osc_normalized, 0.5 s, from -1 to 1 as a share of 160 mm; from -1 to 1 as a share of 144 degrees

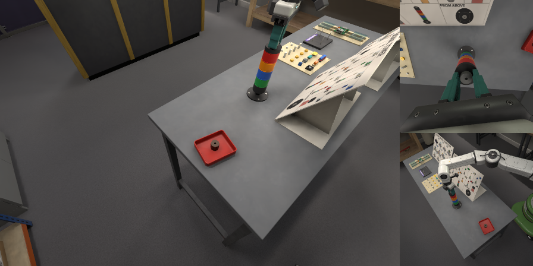R 845 -417 237, 0 0 -100, -33 94 0, 31. Base. Head -36 54. Camera 501 152 546, 48 -34 -81, -59 -81 0

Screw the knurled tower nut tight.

[-0.005, 0.003, 0.000, 0.001, 0.000, 0.448, 0.30, 0.000, 0.000, 0.000, 0.000, 0.000]
